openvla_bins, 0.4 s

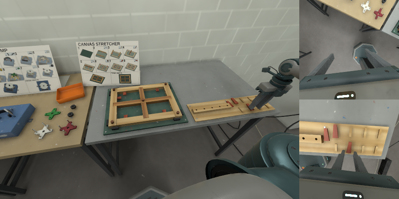R 613 41 694, 0 69 72, 100 -6 6, 35. L -514 184 188, 0 70 72, 75 -48 45, 128. Base. Head -25 46. Camera 566, 0 -69 -72

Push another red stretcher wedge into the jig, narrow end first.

127 128 128 128 128 128 71 128 128 128 128 128 128 255 128 128 128 128 128
